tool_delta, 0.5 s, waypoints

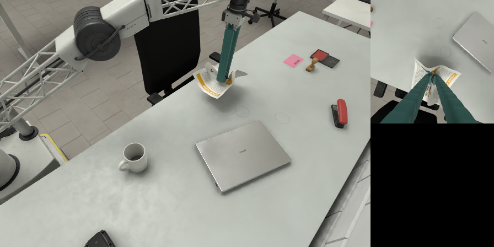R 207 678 816, 0 100 0, -51 0 -86, 1. Camera 1535, 3 79 61, 100 -4 0

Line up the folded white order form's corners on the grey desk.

R484536425499500500499
